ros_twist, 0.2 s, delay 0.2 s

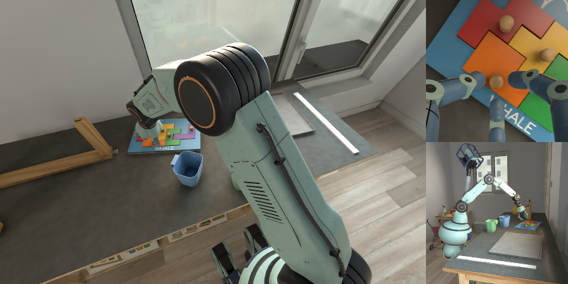R 592 207 68, 38 9 -92, -24 -95 -19, 30, tips 0 -23 146, 20 11 146, -20 12 146. Base. Camera 50 177 636, 56 -27 -79, -44 -90 0

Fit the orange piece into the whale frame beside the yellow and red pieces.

twist: {linear: {x: -0.113, y: -0.039, z: 0.152}, angular: {x: 0.14, y: -0.34, z: 0.00}}
gripper: {position: 0.030}
thumb: {thumb_x: 0.000, thumb_y: 0.000, thumb_z: 0.000}
index: {index_x: 0.000, index_y: 0.000, index_z: 0.000}
middle: {middle_x: 0.000, middle_y: 0.000, middle_z: 0.000}
cmd_vel: {linear: {x: 0.000, y: 0.000}, angular: {z: 0.00}}
